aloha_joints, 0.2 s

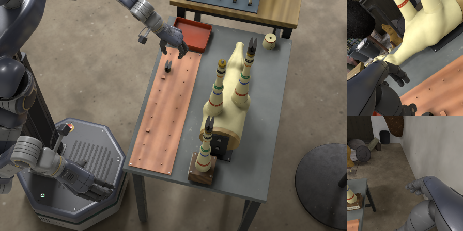R joints 99 43 -48 132 67 -100 42, 351 -336 443, 25 43 -87, 87 -50 0, 96, tips 15 -12 123, 21 106 124, 4 106 125, -13 107 122, -28 104 102. L joints 98 57 -120 107 28 -41 34, 414 318 174, 4 0 -100, -100 1 -4, 44, tips 15 -17 125, 24 -76 126, 7 -76 125, -10 -40 66, -21 -39 60. Torso joints 678. Base. Camera 685 -825 1847, -11 46 -88, 97 25 1
[1.719, 0.992, -2.087, 1.865, 0.482, -0.717, 0.587, 0.46, 0.015, -0.017, 0.125, 0.024, -0.076, 0.126, 0.007, -0.076, 0.125, -0.010, -0.040, 0.066, -0.021, -0.039, 0.060, 1.734, 0.748, -0.836, 2.308, 1.175, -1.746, 0.728, 1.00, 0.015, -0.012, 0.123, 0.021, 0.106, 0.124, 0.004, 0.106, 0.125, -0.013, 0.107, 0.122, -0.028, 0.104, 0.102, 0.678, 0.000, 0.000, 0.000]

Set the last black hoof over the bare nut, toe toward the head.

[1.757, 0.974, -2.171, 1.731, 0.486, -0.575, 0.536, 0.46, 0.015, -0.018, 0.125, 0.024, -0.076, 0.126, 0.007, -0.077, 0.125, -0.010, -0.040, 0.066, -0.021, -0.039, 0.059, 1.734, 0.747, -0.837, 2.308, 1.174, -1.746, 0.728, 1.00, 0.015, -0.012, 0.123, 0.021, 0.106, 0.124, 0.004, 0.106, 0.125, -0.013, 0.107, 0.122, -0.028, 0.104, 0.102, 0.678, 0.000, 0.000, 0.000]
